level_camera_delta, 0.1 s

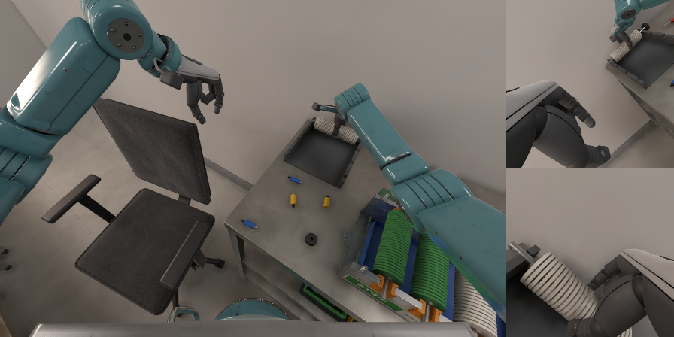R 311 463 552, 6 99 9, 56 -11 82, 28, tips 15 17 124, 15 77 125, 6 44 74. L -101 274 382, 0 100 0, -60 0 -80, 19, tips 15 -23 124, 15 -70 126, 6 -43 75. Base. Head 0 52. Camera 1358, 0 78 62, 100 0 0

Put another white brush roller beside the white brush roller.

R500494500500500500484t501517497i502480496m500500498 L500500500500500500501t500500500i500500500m500500500 B500500500
